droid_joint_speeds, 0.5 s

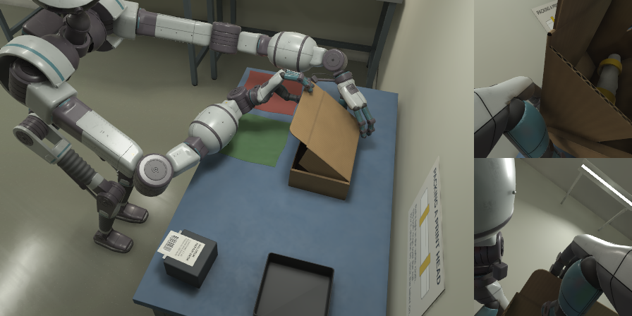R joints 93 15 -77 91 -57 -72 94, 901 130 1075, 99 -1 -13, 13 1 99, 33, tips 19 19 152, 30 73 154, 5 73 154. L joints 106 21 -58 35 96 -49 -50, 1089 174 915, 26 -17 -95, -66 69 -30, 105, tips 21 5 154, 30 -121 155, 6 -121 154. Torso joints 385. Base. Camera 997 -1006 1939, -20 65 -74, 96 29 0

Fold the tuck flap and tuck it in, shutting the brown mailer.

[0.02, -0.01, 0.01, -0.01, 0.02, 0.01, -0.02, 0.72, 0.000, 0.000, 0.000, 0.000, 0.000, 0.000, 0.000, 0.000, 0.000, 0.00, 0.00, 0.00, 0.00, 0.00, 0.00, 0.00, 0.12, 0.000, 0.000, 0.000, 0.000, 0.000, 0.000, 0.000, 0.000, 0.000, 0.000, 0.000, 0.000, 0.000]
